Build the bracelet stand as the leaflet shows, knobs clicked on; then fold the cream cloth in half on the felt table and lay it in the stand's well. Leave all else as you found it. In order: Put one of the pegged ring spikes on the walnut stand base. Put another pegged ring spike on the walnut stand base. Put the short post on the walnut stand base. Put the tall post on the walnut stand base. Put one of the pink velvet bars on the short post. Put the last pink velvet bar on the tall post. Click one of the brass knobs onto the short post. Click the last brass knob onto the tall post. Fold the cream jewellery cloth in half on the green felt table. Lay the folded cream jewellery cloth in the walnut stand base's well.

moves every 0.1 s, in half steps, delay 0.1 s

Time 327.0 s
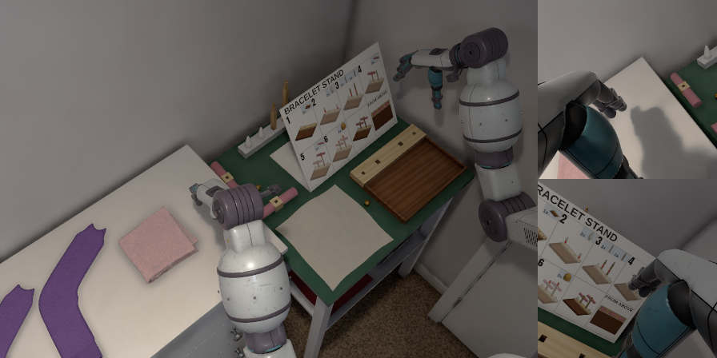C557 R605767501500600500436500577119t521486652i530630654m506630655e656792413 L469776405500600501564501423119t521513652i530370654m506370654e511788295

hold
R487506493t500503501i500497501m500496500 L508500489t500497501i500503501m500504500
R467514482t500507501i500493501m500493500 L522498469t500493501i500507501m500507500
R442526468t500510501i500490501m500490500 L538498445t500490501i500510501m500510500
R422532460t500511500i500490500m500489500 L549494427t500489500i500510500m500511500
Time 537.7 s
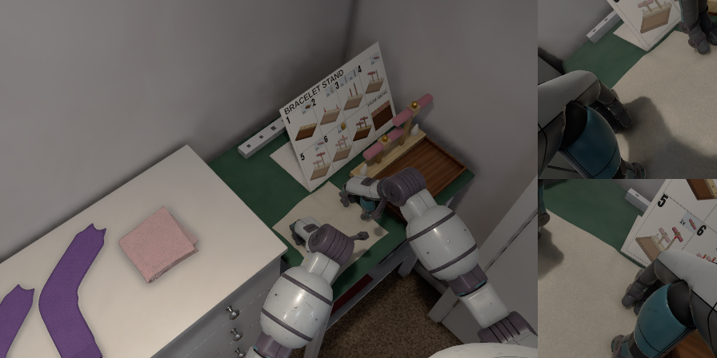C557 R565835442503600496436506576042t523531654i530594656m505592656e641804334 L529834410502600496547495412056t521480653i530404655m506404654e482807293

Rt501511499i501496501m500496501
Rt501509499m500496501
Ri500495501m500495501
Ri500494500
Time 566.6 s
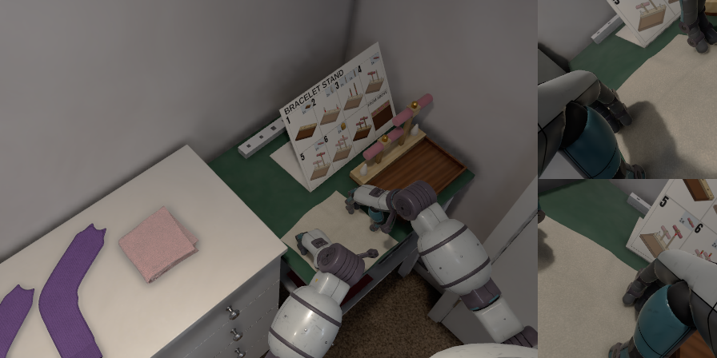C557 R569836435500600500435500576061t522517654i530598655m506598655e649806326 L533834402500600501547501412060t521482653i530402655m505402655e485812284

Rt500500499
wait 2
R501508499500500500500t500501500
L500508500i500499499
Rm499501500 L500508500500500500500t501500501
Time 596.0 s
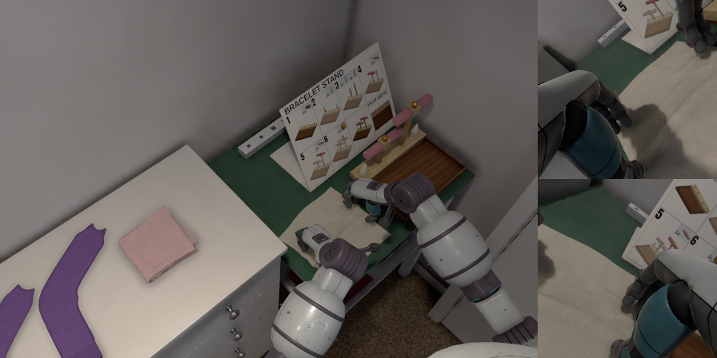C557 R567832438499600502432498573048t521524653i530592655m506592655e650803330 L534830403498600503551503414048t522476654i530407654m506407654e487812286

R507512493t500508499i500494499m500498499 L507512490t500494499i500504500m500502500
R506514494t500501500i500499500m500499500 L504512493500498500500t500501500i500500501m500499500
R503514497 L503512497t500495500i500504500m500503500
R503510497 L501510499t500501500i500501500m500501500
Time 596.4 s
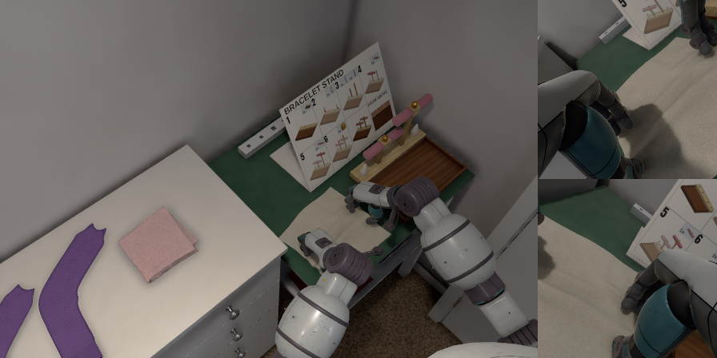C557 R568834437498600502430497571042t522528653i530588655m506591654e652804329 L535832402498600503552504415045t522474653i530409655m506408654e488813285

R501504499t500499500i500501500
Li500499500
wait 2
R497502503 L499502501
R494502506 L496502504
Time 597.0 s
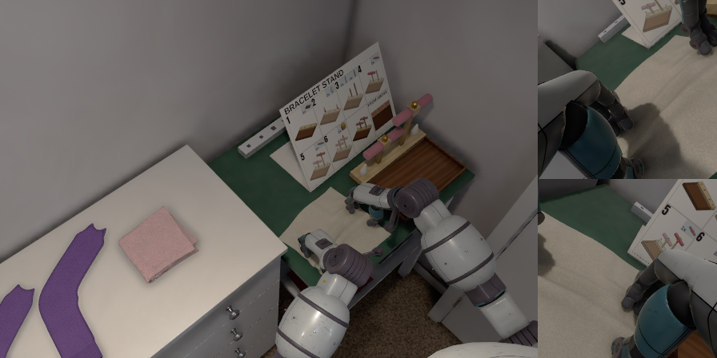C557 R569835437498600502430497572044t521526653i530590655m506591655e652804328 L535833402498600503552504415044t522474653i530410655m506409654e489813284

R492502509 L493502510
R490500510 L490500513
R489500511 L489500514
R489500511 L489500514
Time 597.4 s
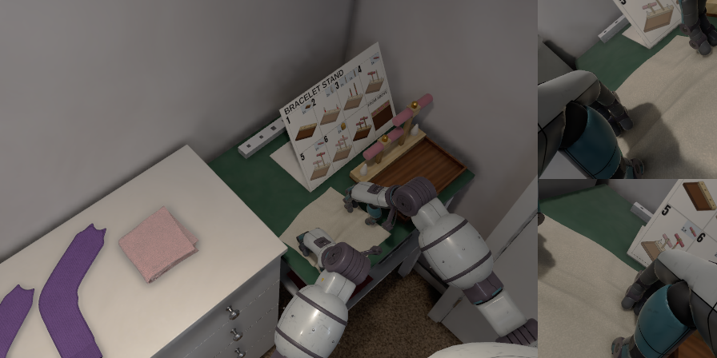C557 R567835439498600502430497572044t521526653i530590655m506591655e651804330 L534834403498600503552503415044t522474653i530410655m506409654e488813285

R489500511 L490500513
R490500510499502499500 L493500510
R494500509 L494500509
R496500504 L494500506499500499500
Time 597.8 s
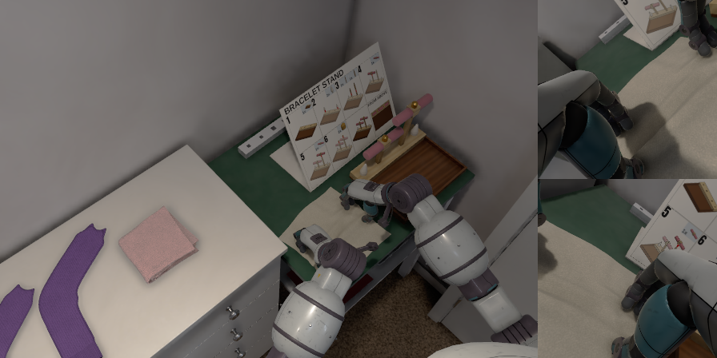C557 R565835441499600501431498572044t521526653i530590655m506591655e648803332 L532833406498600503552503415044t522474653i530410655m506409654e488812287

hold
hold
L500500500
hold
hold
